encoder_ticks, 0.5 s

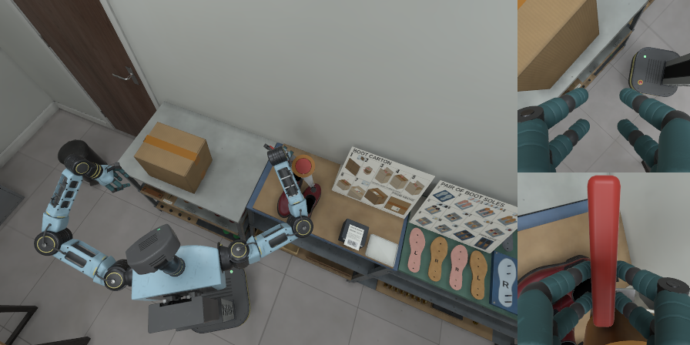R joints 81 79 -47 98 69 -104 59, 487 -506 344, 41 -27 -87, 55 -69 48, 15, tips 18 -15 130, 19 16 130, -19 15 130, -19 -16 130. L joints 121 57 -88 90 122 -101 51, 464 230 387, 6 -34 -94, -99 -16 0, 30, tips 19 23 131, 19 -23 131, -19 -23 131, -19 23 131. Torso joints 721. Base. Camera -135 -286 1482, 44 -7 -89, -16 -99 0
2971,2943,1510,3161,2835,870,2714,15,18,-15,130,19,16,130,-19,15,130,-19,-16,130,3419,2693,1044,3068,3433,895,2633,30,19,23,131,19,-23,131,-19,-23,131,-19,23,131,721,0,0,2048

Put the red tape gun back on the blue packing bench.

2974,2939,1509,3163,2829,860,2714,0,18,15,113,18,-27,100,-19,-26,100,-19,29,93,3419,2695,1044,3068,3433,895,2632,30,19,23,131,19,-23,131,-19,-24,132,-19,24,131,722,-14,-112,2124
